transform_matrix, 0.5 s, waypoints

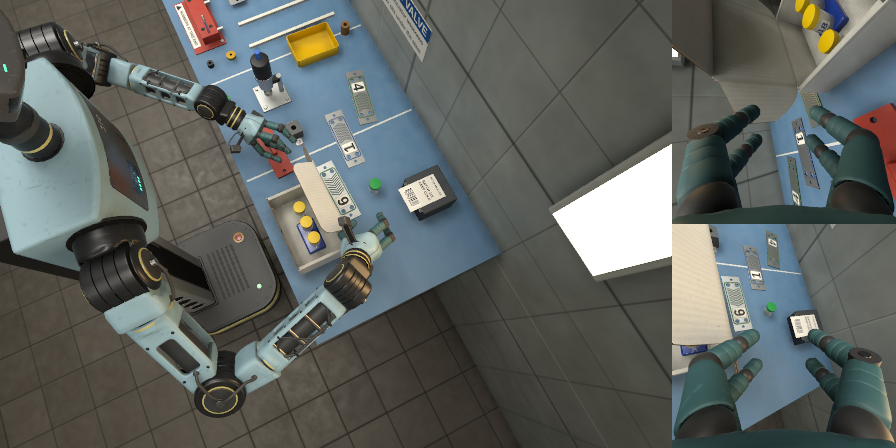R 519 -280 275, 52 52 -68, 85 -26 46, 49, tips 19 -33 131, 19 33 131, -19 33 131, -19 -33 131. L 432 44 157, 57 -69 -44, -40 23 -88, 51, tips 18 34 131, 19 -33 131, -19 -33 131, -19 33 131. Base. Camera 342 -474 1180, 12 25 -96, 90 -43 0
right matrix: -0.064 0.850 0.523 0.519 0.817 -0.256 0.516 -0.280 0.573 0.460 -0.678 0.275; gripper: 0.049; thumb: 0.019 -0.033 0.131; index: 0.019 0.033 0.131; middle: -0.019 0.033 0.131; ring: -0.019 -0.033 0.131
left matrix: -0.712 -0.405 0.575 0.432 -0.687 0.231 -0.689 0.044 0.146 -0.885 -0.442 0.157; gripper: 0.051; thumb: 0.018 0.034 0.131; index: 0.019 -0.033 0.131; middle: -0.019 -0.033 0.131; ring: -0.019 0.033 0.131
base: 0.000 0.000 0.000

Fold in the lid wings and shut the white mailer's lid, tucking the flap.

right matrix: 0.127 0.766 0.630 0.513 0.864 -0.398 0.309 -0.371 0.488 0.505 -0.712 0.195; gripper: 0.050; thumb: 0.019 -0.032 0.131; ring: -0.019 -0.034 0.131
left matrix: -0.369 -0.638 0.676 0.455 -0.863 -0.034 -0.504 0.067 0.345 -0.769 -0.538 0.168; gripper: 0.050; thumb: 0.018 0.033 0.131; middle: -0.019 -0.034 0.131
